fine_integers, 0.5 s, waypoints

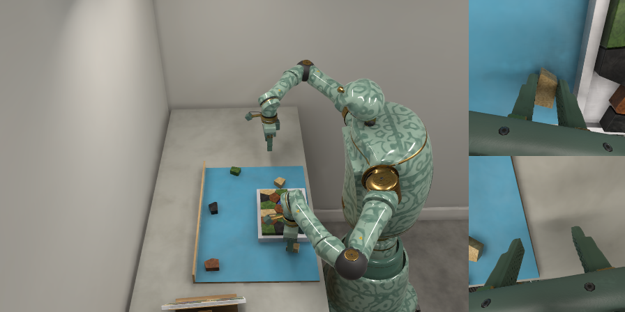R 447 -252 105, 0 0 -100, 8 -100 0, 61. L 389 266 41, 1 0 -100, -17 -98 0, 24. Base. Camera 518 1443 1379, 4 -78 -62, -100 -2 -4
44683,-25162,10515,-31389,-1267,-25,6132,38891,26563,4146,31288,-2725,161,2436,0,0,0

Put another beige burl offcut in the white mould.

44672,-25168,10525,-31388,-1267,-29,6132,38028,22196,7889,31328,2136,87,2053,8,-2,-1
